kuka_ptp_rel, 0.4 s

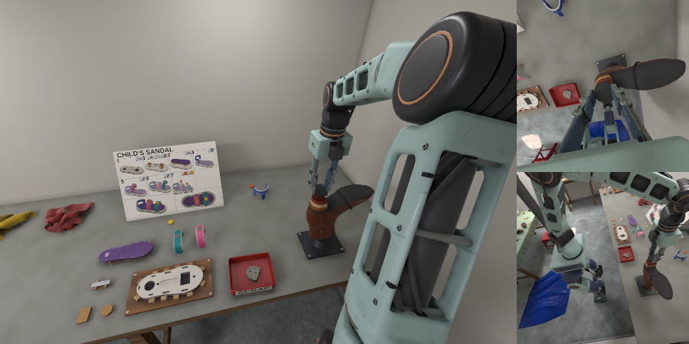R joints 43 25 28 95 -13 63 -12, 490 -189 311, 0 0 -100, 0 -100 0, 36. Torso joints 413. Base. Camera 4 116 783, 77 -17 -61, -22 -98 0

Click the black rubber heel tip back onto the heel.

PTP_REL {A1 0.29, A2 0.24, A3 -0.20, A4 1.47, A5 -0.10, A6 -1.89, A7 -0.61}
GRIP(1.5)
